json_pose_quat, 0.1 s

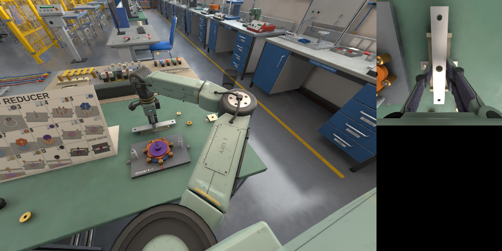R 743 -47 34, 0 0 -100, 100 -9 0, 29. Base. Camera 231 -30 521, 64 -26 -72, -38 -93 0
{"arm": {"position": [0.743, -0.047, 0.034], "rotation": [0.000, 0.737, 0.676, 0.000], "gripper": 0.029}, "base": [0.000, 0.000, 0.000]}

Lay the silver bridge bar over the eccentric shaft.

{"arm": {"position": [0.743, -0.047, 0.039], "gripper": 0.020}}
